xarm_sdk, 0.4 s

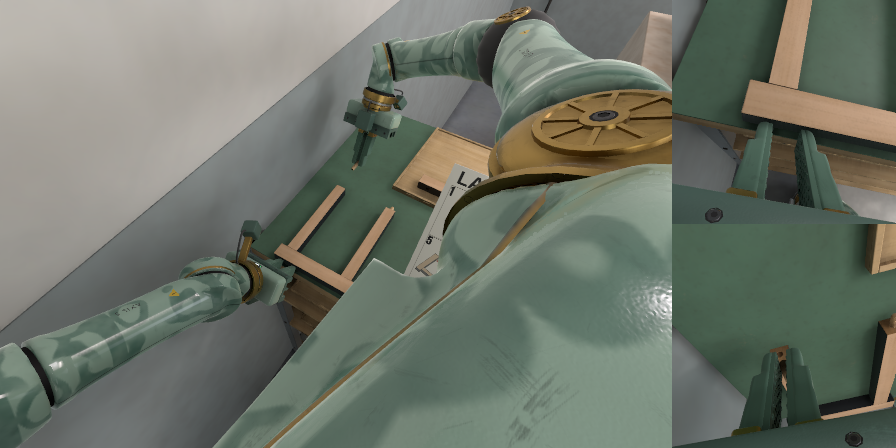R 393 -533 69, -4 44 -90, -100 -6 1, 6. L 360 -236 16, 8 -65 -75, -99 -13 0, 20. Base. Head -52 54. Camera 84 -58 604, 36 -45 -81, -78 -62 0
right.set_servo_cartesian([392.6, -533.1, 69.2, 179.3, 26.4, -86.8])
right.set_gripper_position(48)
left.set_servo_cartesian([360.2, -236.3, 16.2, 179.8, -41.2, -82.6])
left.set_gripper_position(155)
base.move(0.0, 0.0, 0.0)
head.move(-51.5, 54.4)

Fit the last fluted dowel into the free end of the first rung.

right.set_servo_cartesian([405.5, -514.3, 64.4, 179.8, 29.8, -83.2])
right.set_gripper_position(0)
left.set_servo_cartesian([359.8, -236.2, 16.4, 179.8, -41.2, -82.7])
base.move(0.1, 0.0, 0.0)
